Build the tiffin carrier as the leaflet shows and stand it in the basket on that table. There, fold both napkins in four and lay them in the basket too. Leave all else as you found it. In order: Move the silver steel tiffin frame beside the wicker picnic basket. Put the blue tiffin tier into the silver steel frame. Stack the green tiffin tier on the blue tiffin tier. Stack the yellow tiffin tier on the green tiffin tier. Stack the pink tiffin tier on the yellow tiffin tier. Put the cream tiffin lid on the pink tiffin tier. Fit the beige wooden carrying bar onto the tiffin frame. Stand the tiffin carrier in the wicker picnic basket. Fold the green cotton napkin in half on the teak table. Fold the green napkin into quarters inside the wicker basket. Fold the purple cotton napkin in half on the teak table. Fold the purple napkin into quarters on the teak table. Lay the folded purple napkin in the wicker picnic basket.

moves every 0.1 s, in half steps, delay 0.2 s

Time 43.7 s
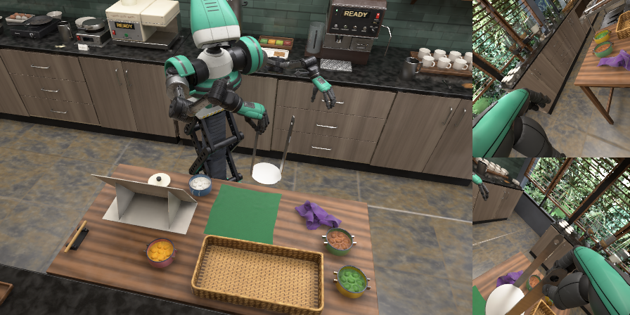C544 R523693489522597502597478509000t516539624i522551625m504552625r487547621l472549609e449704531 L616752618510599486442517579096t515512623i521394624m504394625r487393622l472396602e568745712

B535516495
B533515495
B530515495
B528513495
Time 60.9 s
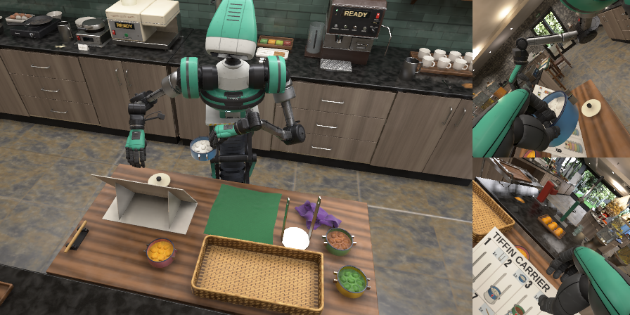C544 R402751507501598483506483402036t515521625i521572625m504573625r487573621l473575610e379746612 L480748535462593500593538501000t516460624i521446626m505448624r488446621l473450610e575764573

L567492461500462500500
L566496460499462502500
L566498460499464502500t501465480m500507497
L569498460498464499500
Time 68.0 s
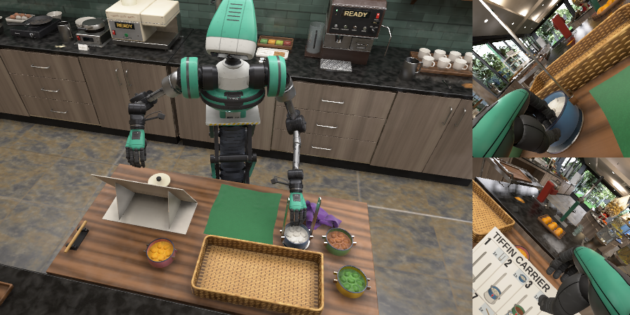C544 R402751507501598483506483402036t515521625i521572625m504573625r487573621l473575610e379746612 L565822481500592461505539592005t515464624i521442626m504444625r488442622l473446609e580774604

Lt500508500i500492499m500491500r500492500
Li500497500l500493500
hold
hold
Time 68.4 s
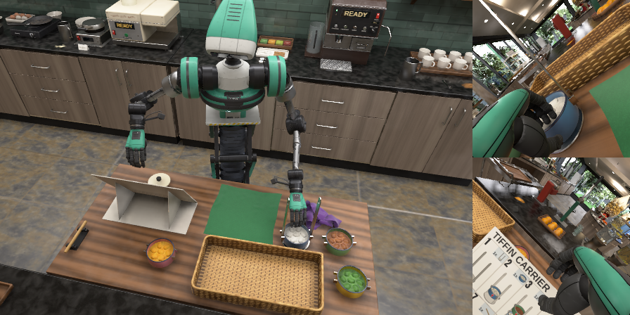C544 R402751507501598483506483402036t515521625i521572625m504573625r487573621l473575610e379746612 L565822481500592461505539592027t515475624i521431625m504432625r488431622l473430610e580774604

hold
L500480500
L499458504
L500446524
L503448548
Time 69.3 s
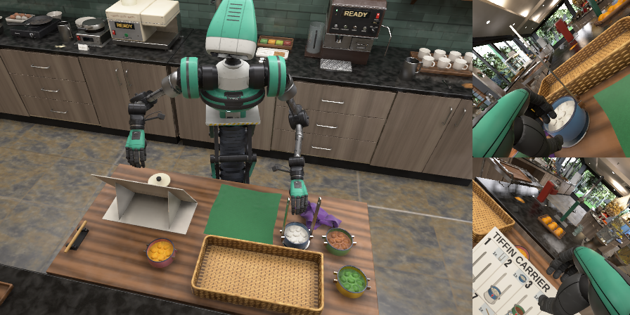C544 R402751507501598483506483402036t515521625i521572625m504573625r487573621l473575610e379746612 L567807493500592461504539592028t515475624i521431625m504432625r488431622l473429610e586771617

L591512458502480501500
L591518448502480501500
L588520446500480500500
L589518447500482500500
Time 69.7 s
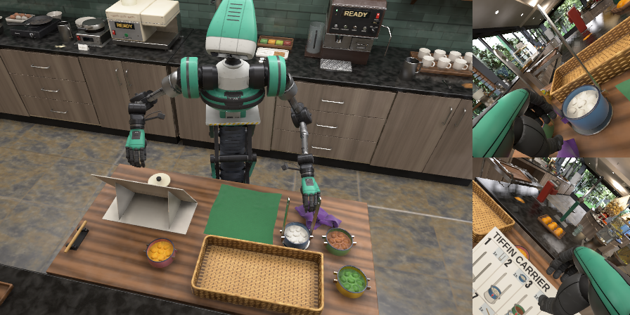C544 R402751507501598483506483402036t515521625i521572625m504573625r487573621l473575610e379746612 L584808488504593462492538592028t515475624i521431625m504432625r488431622l473429610e588770613

L585518449499482502500
L580516453499482502500
L563514461500486500500
L544510472500490500500
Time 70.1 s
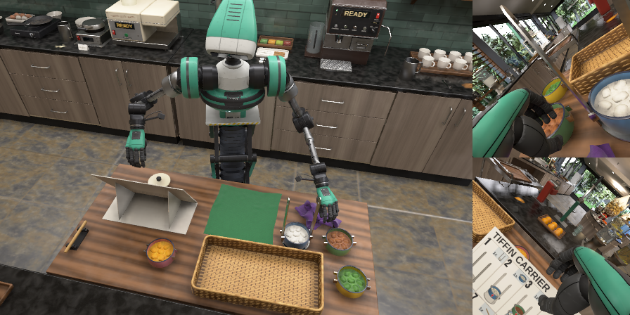C544 R402751507501598483506483402036t515521625i521572625m504573625r487573621l473575610e379746612 L602812477508593463480538590028t515475624i521431625m504432625r488431622l473429610e589769601

L522504486
hold
L502500501
hold
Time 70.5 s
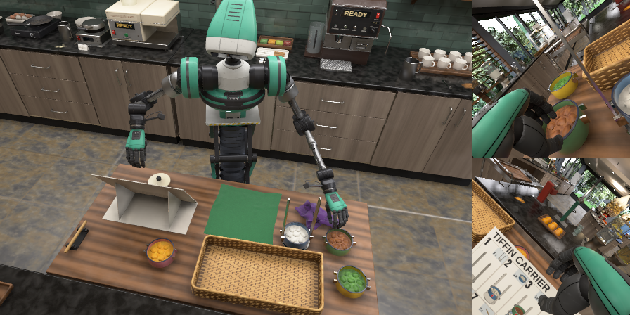C544 R402751507501599483506483402036t515521625i521572625m504573625r487573621l473575610e379746612 L608813473509593464476537590028t515475624i521431625m504432625r488431622l473429610e589768596

L500500500
L498502499
L500520500
L500538500
L500544500
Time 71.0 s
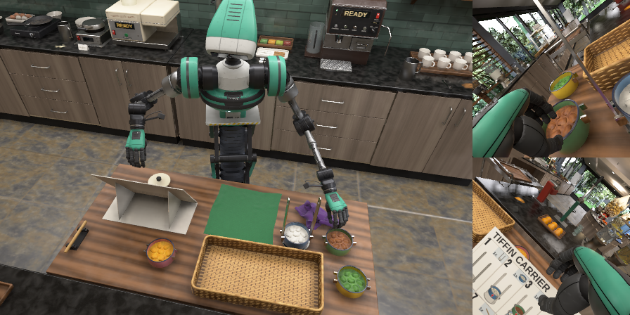C544 R402751507501598483506483402036t515521625i521572625m504573625r487573621l473575610e379746612 L608814473509593464476538589028t515475624i521431625m504432625r488431622l473429610e588768596

L500540500
L500524500
hold
L500500500
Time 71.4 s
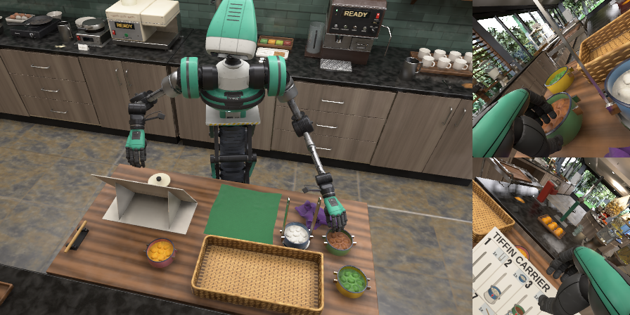C544 R402751507501598483506483402036t515521625i521572625m504573625r487573621l473575610e379746612 L608822473509593464476537590028t515475624i521431625m504432625r488431622l473429610e586769594

hold
Lt500498500i500502500m500502500r500503500l500502500
Lt500496500i500504500m500504500r500505500l500504500
Li500504500m500504500r500505500l500504500
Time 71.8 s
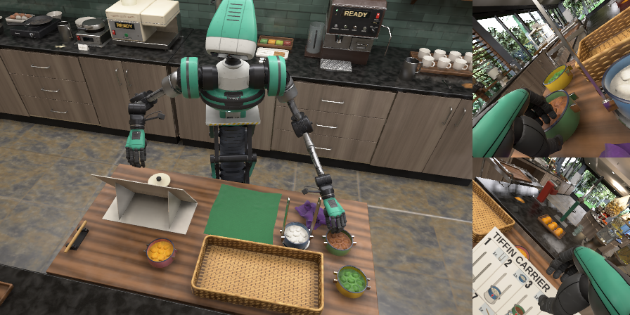C544 R402751507501598483506483402036t515521625i521572625m504573625r487573621l473575610e379746612 L608823473509593464476538589028t515475624i521431625m504432625r488431622l473429610e586769594

Lt500496500i500504500m500504500r500505500l500505500
Lt500497500i500504500m500504500r500505500l500505500
Lt500497500i500504500m500504500r500505500l500506500
Lt500497500i500504500m500504500r500505500l500506500
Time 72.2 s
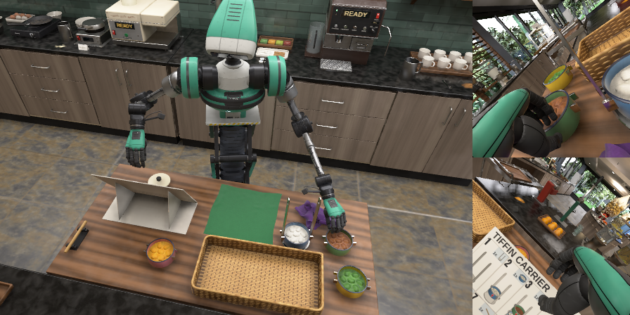C544 R402751507501598483506483402036t515521625i521572625m504573625r487573621l473575610e379746612 L608823473509593464476538589018t515470624i521436625m504437625r488437622l473434610e586769594

Lt500497500i500505500m500504500r500505500l500506500
Lt499497500i500505500m500504500r500501500l500506499
Lt499497500i500505500m500505500r500500499l500506499
Lt500496500i500505500m500505500
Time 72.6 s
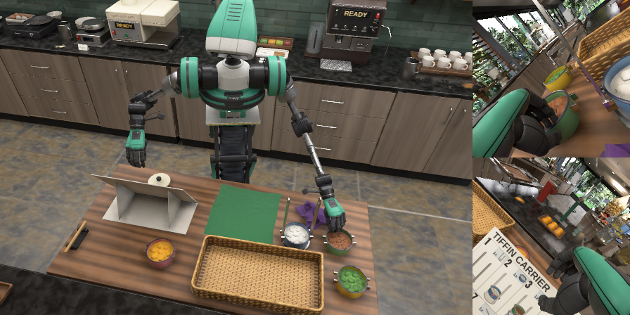C544 R402751507501598483506483402036t515521625i521572625m504573625r487573621l473575610e379746612 L608823473509593464476538589010t516467624i521442625m504442625r488442622l473442610e586769594

Lt500496500m500505500
Lt500499500i500502499m500502500l500501500
Lt501486495i500509496m500503498r500502499l500502500
Lt504471486i499517492m501507495r500503499
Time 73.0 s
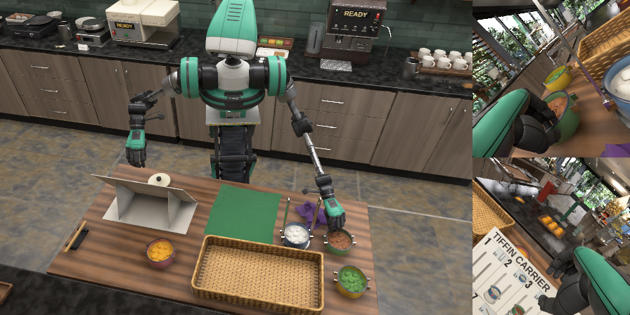C544 R402751507501598483506483402036t515521625i521572625m504573625r487573621l473575610e379746612 L608823473509593464476538589003t515464625i521445626m504447626r488441621l473447609e586769594

Lt505462478i498522489m501510494r500505498
L500498500t505464479
Lt504465481i498523489m500511495l500501500
Lm500511494r501505498
Lm501511494
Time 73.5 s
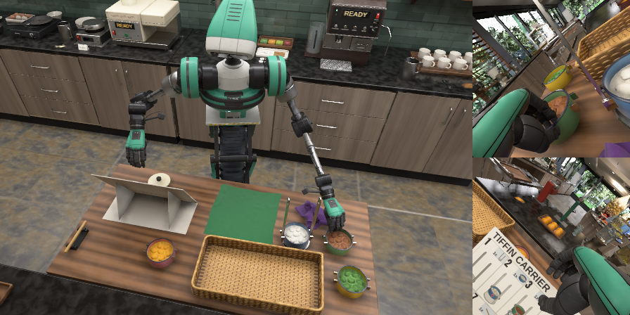C544 R402751507501599483506483402036t515521625i521572625m504573625r487573621l473575610e379746612 L608823473509593464476537590000t516460623i522445625m504447625r487442621l473449609e586769594

Li499523488
L500494500
L500470500
L500444500
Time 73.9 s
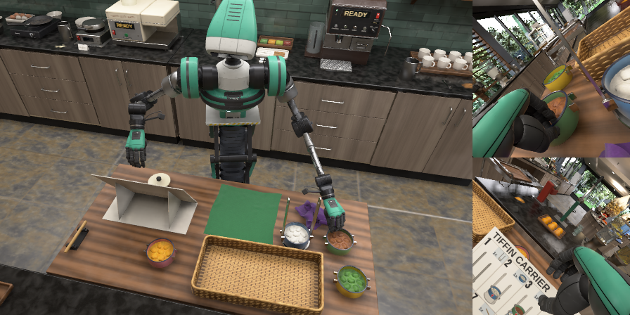C544 R402751507501599483506483402036t515521625i521572625m504573625r487573621l473575610e379746612 L608823473509593464476537590000t516460623i520445626m504448625r488443621l473449609e586769594

L500420500
L499406502
L499394502t502466481
L499388502
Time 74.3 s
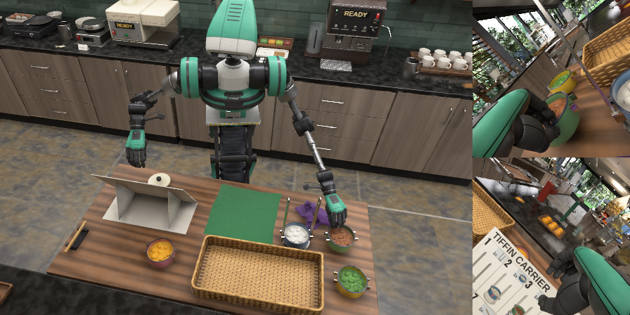C544 R402751507501599483506483402036t515521625i521572625m504573625r487573621l473575610e379746612 L608811473509593464476537590000t516460623i520445625m505448625r488443621l473449609e590767596

L500384500
L500380500
L498380499
L497382501
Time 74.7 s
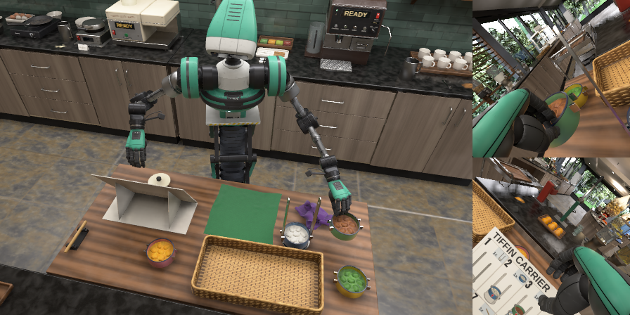C544 R402751507501599483506483402036t515521625i521572625m504573625r487573621l473575610e379746612 L608788473509593464476537590000t516460623i520445625m505448625r488443621l473449609e595763596

L499382502500498500500
L493384503
L472390505
L447406507
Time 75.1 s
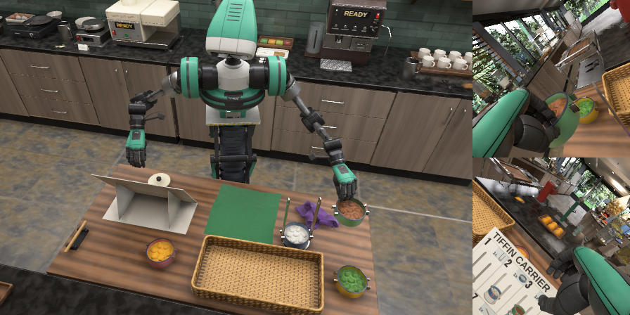C544 R402751507501599483506483402036t515521625i521572625m504573625r487573621l473575610e379746612 L608764473510593464475537589000t516460623i520445625m505448625r488443621l473449609e600757591

L418434510498498499500
L399462513
L386484514500496500500
L386494514t501467482i499524488
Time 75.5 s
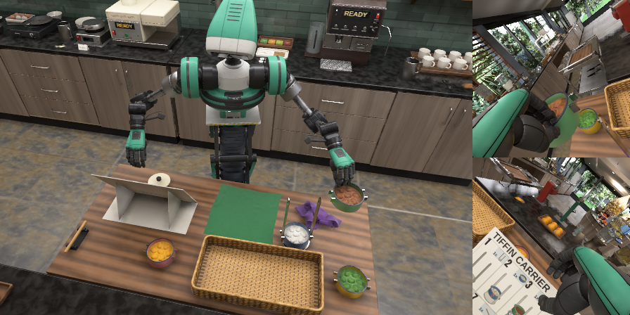C544 R402751507501599483506483402036t515521625i521572625m504573625r487573621l473575610e379746612 L595747475510593464474538589000t516460623i520445625m505448625r488443621l473449609e598756585

L388498516500498500500e466514475
L396498514500498500500e465510474
L416498510500498500500e468508476
L439498507
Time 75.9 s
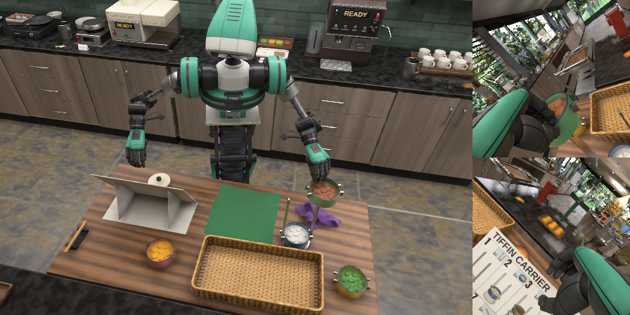C544 R402751507501599483506483402036t515521625i521572625m504573625r487573621l473575610e379746612 L572746478511593464472537589000t516460623i520445625m505448625r488443621l473449609e590759579

L468500505
hold
hold
hold
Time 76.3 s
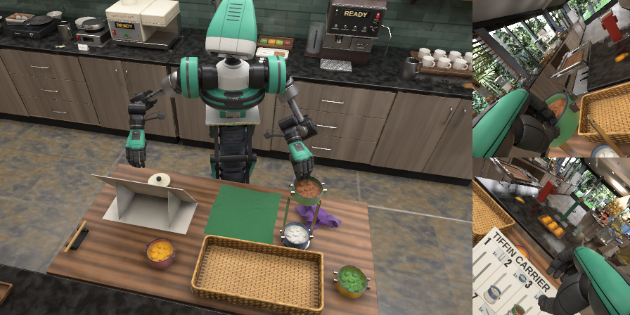C544 R402751507501599483506483402036t515521625i521572625m504573625r487573621l473575610e379746612 L561746480511593465472537588000t516460623i520445625m505448625r488443621l473449609e587760577

L500498500498500499500
hold
L500502500497502498500
L502508501495506497500
